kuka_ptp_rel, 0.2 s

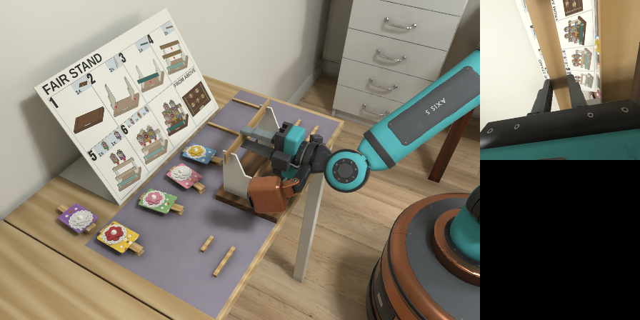R joints -59 2 126 -123 55 48, 549 512 133, 96 26 0, 0 0 -100, 27. Base. Camera 99 1033 720, 48 -54 -69, -74 -67 0

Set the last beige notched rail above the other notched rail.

PTP_REL {A1 -0.01, A2 0.28, A3 0.29, A4 -0.32, A5 0.31, A6 0.58}
GRIP(0.0)
